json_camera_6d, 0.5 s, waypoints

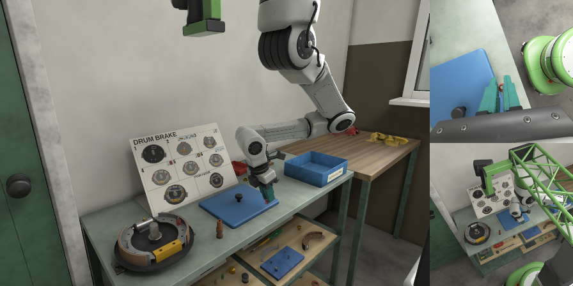R 190 189 872, 34 84 43, 48 24 -84, 12. Base. Camera 1313, -3 -96 -29
{"arm": {"position": [0.190, 0.189, 0.872], "rotation": [0.808, -0.493, 0.324, 0.484, 0.240, -0.841], "gripper": 0.012}, "base": [0.000, 0.000, 0.000]}

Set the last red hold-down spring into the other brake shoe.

{"arm": {"position": [0.108, 0.178, 0.841], "rotation": [0.396, -0.599, 0.696, 0.900, 0.105, -0.422], "gripper": 0.000}, "base": [0.000, 0.000, 0.000]}
